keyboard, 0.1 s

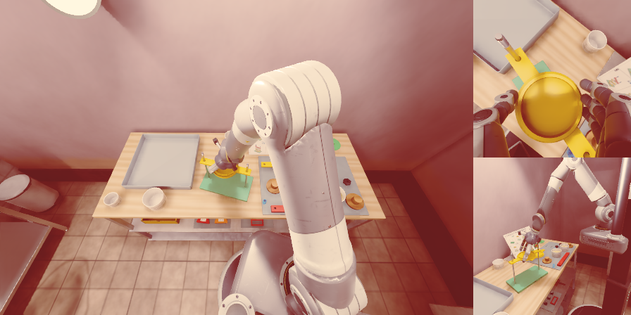R -64 760 492, -18 90 39, 82 -8 57, 119, tips 0 -77 176, 30 60 179, 0 66 178, -30 72 178. Base. Head 19 55. Camera 980, 0 82 57, 100 0 0

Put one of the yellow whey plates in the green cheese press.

> f18 x15
